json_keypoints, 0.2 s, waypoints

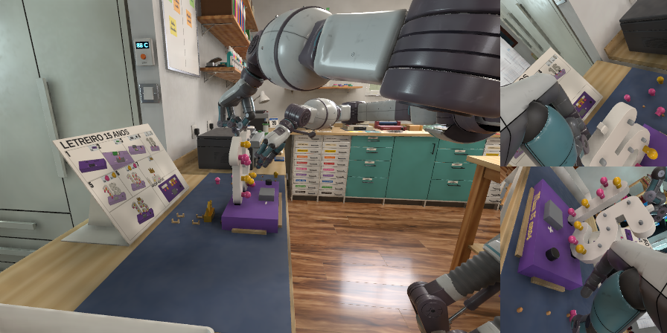R 749 -214 104, 45 -6 -89, 44 88 17, 16, tips 21 33 153, 23 85 155, 9 54 93. L 823 -24 248, 1 0 -100, -91 42 -1, 0, tips 30 -54 100, 27 -52 150, 8 -55 93. Base. Camera 683 716 354, 12 -96 -27, -99 -13 0
{"right": {"points": [695.2, -207.3, 211.5, 741.1, -230.0, 101.5, 757.1, -198.1, 107.5], "thumb": [21.2, 33.0, 153.1], "index": [22.7, 84.9, 155.1], "middle": [8.8, 54.2, 93.4]}, "left": {"points": [821.5, -23.5, 368.5, 813.7, -19.4, 248.4, 831.8, -27.7, 248.6], "thumb": [29.6, -54.5, 100.0], "index": [27.1, -52.2, 150.5], "middle": [8.1, -54.7, 93.2]}, "base": [0.0, 0.0, 0.000]}

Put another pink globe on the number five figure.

{"right": {"points": [837.4, -263.9, 211.3, 824.7, -266.8, 90.7, 848.5, -239.9, 92.9], "thumb": [21.2, 32.8, 153.2], "index": [22.6, 85.1, 155.1], "middle": [8.8, 54.4, 92.7]}, "left": {"points": [820.1, -24.0, 369.2, 812.0, -19.4, 249.1, 830.1, -27.9, 249.2], "thumb": [30.6, -55.0, 99.8], "index": [29.2, -44.1, 145.9], "middle": [8.1, -54.7, 93.1]}}
